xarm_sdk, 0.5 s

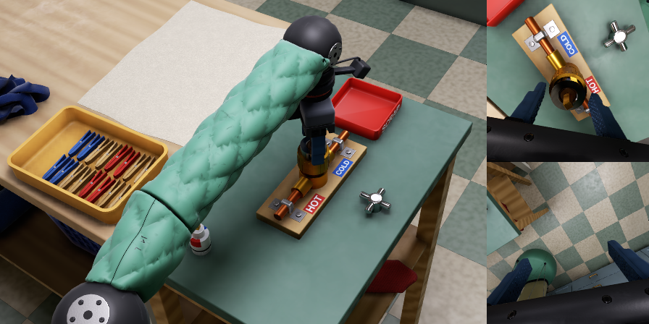R 674 -586 295, 0 0 -100, 0 -100 0, 110. L 735 -38 110, -1 0 -100, -88 47 1, 62. Base. Camera 125 490 943, 58 -36 -73, -60 -80 -8
right.set_servo_cartesian([674.1, -586.1, 295.0, -179.9, 0.1, 0.0])
right.set_gripper_position(850)
left.set_servo_cartesian([735.3, -38.2, 109.8, 179.7, -0.2, -117.9])
left.set_gripper_position(479)
base.move(0.0, 0.0, 0.0)

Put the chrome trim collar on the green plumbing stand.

right.set_servo_cartesian([674.1, -586.2, 295.2, -179.9, 0.1, 0.0])
left.set_servo_cartesian([735.6, -38.2, 107.9, 179.8, -0.2, -118.8])
left.set_gripper_position(170)
